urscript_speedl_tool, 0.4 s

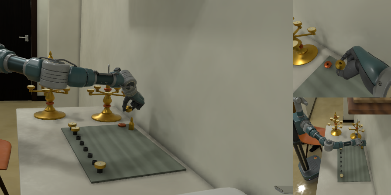R -58 370 1479, -31 86 40, 79 0 62, 20, tips 15 21 124, 16 67 126, 6 44 64, -10 41 57, -21 40 52. Base. Camera 495, 1 20 98, 100 -7 0

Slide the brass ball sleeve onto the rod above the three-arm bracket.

speedl(in_tool([0.228, 0.035, -0.054, 0.03, -0.01, -0.04]), a=5)
rq_move(243)
set_thumb([0.000, 0.000, 0.000])
set_index([0.000, 0.000, 0.000])
set_middle([0.000, 0.003, -0.001])
set_ring([0.000, 0.000, 0.000])
set_little([-0.001, 0.002, -0.003])
set_base([0.000, 0.000, 0.000])
